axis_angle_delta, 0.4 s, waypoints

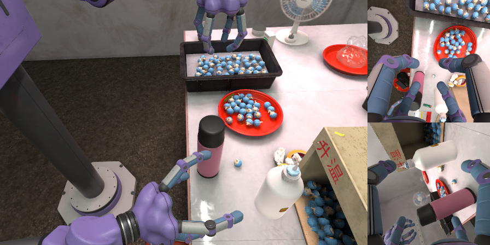R 683 -415 205, 85 45 -29, -53 70 -48, 181, tips 0 -100 179, 100 0 179, 0 100 179, -100 0 179. L 751 17 353, -1 -1 -100, 59 81 -1, 65, tips 0 43 179, 42 0 179, 0 -42 179, -42 0 179. Camera 646 -629 730, -2 65 -76, 100 -2 -4

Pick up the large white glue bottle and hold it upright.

right position: 4.6 0.7 -5.5; rotation: -0.23 -0.81 -0.54 17.1; index: 0.0 0.0 0.0; middle: 0.0 0.0 0.0; ring: 0.0 0.0 0.0
left position: 0.2 0.3 0.8; rotation: 0.00 -0.01 -1.00 41.5; gripper: 6.5; thumb: 0.0 -0.1 0.0; index: 0.1 0.0 0.1; middle: 0.0 -0.1 0.1; ring: -0.1 0.0 0.1
